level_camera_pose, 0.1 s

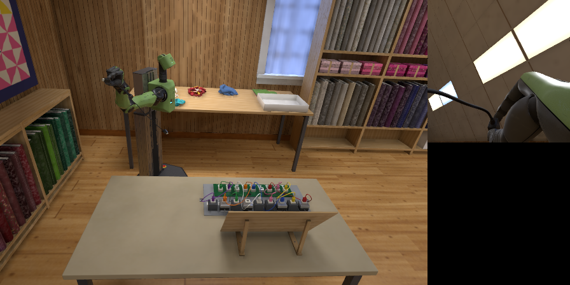R -463 334 1176, -23 -3 -97, 44 -89 -8, 6, tips 15 31 124, 16 59 125, 7 45 63, -10 42 56. Base. Camera 1801, 3 47 88, 100 -6 0
R384583544477497403544411492006t500500500i500500500m500500500r500500500 B500500500

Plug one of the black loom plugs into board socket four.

R384584544477497403544411492000t501512497i501488496
